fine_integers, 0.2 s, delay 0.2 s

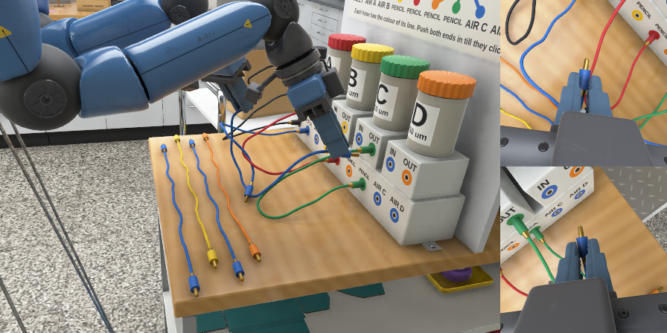R 591 -157 150, 47 -25 -85, -46 -89 0, 11. L 497 70 148, 51 17 -84, 52 -84 15, 11. Base. Camera 286 -693 415, 26 85 -46, 96 -27 5
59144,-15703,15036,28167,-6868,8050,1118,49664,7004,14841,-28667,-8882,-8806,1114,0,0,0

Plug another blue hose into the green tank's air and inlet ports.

63577,-15093,12148,29409,-3449,8475,1,54394,1684,15352,-30736,-5031,-9220,14,-16,1,0
